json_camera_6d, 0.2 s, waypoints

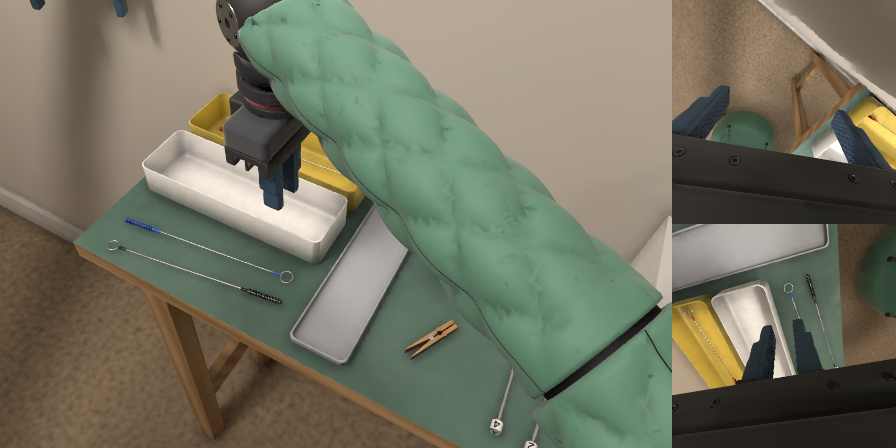R -60 -38 595, -5 64 77, -48 66 -58, 20. L -366 -315 777, -5 64 77, 100 9 -1, 110. Camera 587, 5 -64 -77
{"right": {"position": [-0.060, -0.038, 0.595], "rotation": [0.876, 0.395, -0.277, -0.481, 0.659, -0.579], "gripper": 0.020}, "left": {"position": [-0.366, -0.315, 0.777], "rotation": [0.076, -0.764, 0.641, 0.996, 0.092, -0.009], "gripper": 0.110}}

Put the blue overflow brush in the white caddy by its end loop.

{"right": {"position": [-0.074, -0.027, 0.614], "rotation": [0.924, 0.320, -0.208, -0.379, 0.704, -0.601], "gripper": 0.020}, "left": {"position": [-0.365, -0.314, 0.776], "rotation": [0.076, -0.765, 0.640, 0.996, 0.092, -0.009], "gripper": 0.110}}
